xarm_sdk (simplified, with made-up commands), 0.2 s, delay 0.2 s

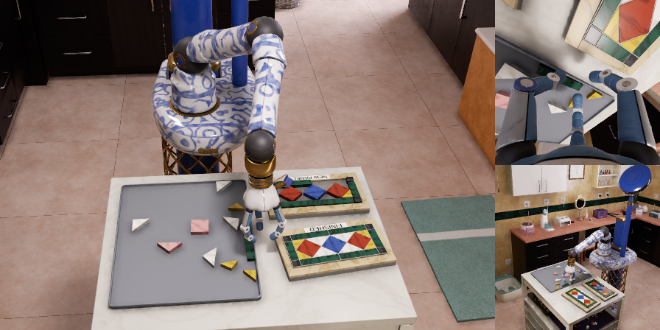R 605 167 886, 13 3 -99, 99 10 13, 42, tips 0 -29 147, 25 15 146, -25 15 146. Base. Camera 1767 32 2001, -79 6 -61, 7 100 1
arm.set_servo_cartesian([605.0, 166.8, 886.1, 172.6, -1.1, 96.1])
arm.set_gripper_position(250)
arm.move_thumb(0.0, -29.0, 146.7)
arm.move_index(24.8, 14.6, 146.3)
arm.move_middle(-24.9, 14.7, 146.4)
base.move(0.0, 0.0, 0.0)

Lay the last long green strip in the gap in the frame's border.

arm.set_servo_cartesian([621.4, 140.8, 867.8, 171.5, 0.1, 103.9])
arm.move_thumb(0.0, -29.1, 146.7)
arm.move_index(24.9, 14.8, 146.2)
arm.move_middle(-24.7, 14.8, 146.4)
base.move(0.0, 0.1, 0.0)
